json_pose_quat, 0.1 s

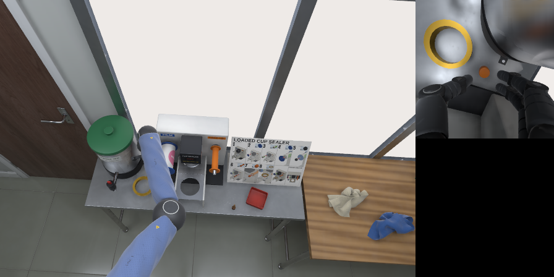R 958 -267 69, 7 5 -100, 95 31 8, 50, tips 0 -37 176, 15 35 178, -15 35 178. Base. Camera 289 -586 1550, 50 1 -86, 5 -100 3
{"arm": {"position": [0.958, -0.267, 0.069], "rotation": [0.013, 0.587, 0.808, 0.039], "gripper": 0.050, "thumb": [0.000, -0.037, 0.176], "index": [0.015, 0.035, 0.178], "middle": [-0.015, 0.035, 0.178]}, "base": [0.000, 0.000, 0.000]}

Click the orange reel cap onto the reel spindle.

{"arm": {"position": [0.958, -0.266, 0.053], "gripper": 0.043, "thumb": [0.000, -0.033, 0.176], "index": [0.015, 0.033, 0.178], "middle": [-0.015, 0.032, 0.178]}}
